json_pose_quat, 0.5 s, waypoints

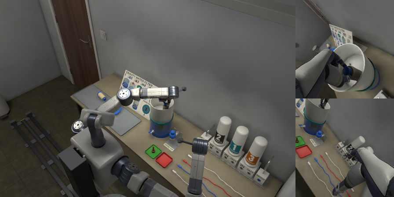R 420 -400 403, 0 0 -100, 92 39 0, 96, tips 15 -12 123, 21 106 124, 4 106 125, -13 107 122, -28 104 102. L 661 41 322, 1 0 -100, -27 -96 0, 13, tips 15 -27 124, 15 -65 125, 7 -45 63, -10 -43 56, -22 -42 51. Base. Camera -320 -764 1519, 52 53 -67, 71 -71 -1
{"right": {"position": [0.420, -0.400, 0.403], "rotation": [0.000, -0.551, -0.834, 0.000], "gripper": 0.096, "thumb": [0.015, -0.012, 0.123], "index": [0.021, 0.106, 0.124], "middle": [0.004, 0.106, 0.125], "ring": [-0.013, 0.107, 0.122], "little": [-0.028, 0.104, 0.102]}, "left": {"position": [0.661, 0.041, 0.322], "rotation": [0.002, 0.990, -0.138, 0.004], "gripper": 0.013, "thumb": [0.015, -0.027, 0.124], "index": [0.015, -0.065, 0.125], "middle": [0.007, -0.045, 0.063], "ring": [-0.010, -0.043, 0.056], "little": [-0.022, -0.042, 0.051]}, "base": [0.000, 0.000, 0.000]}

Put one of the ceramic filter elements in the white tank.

{"right": {"position": [0.420, -0.400, 0.404], "rotation": [-0.001, -0.553, -0.833, 0.001]}, "left": {"position": [0.662, 0.042, 0.313], "gripper": 0.000, "thumb": [0.016, -0.040, 0.121], "index": [0.017, -0.053, 0.123], "middle": [0.007, -0.045, 0.062], "little": [-0.021, -0.040, 0.052]}}
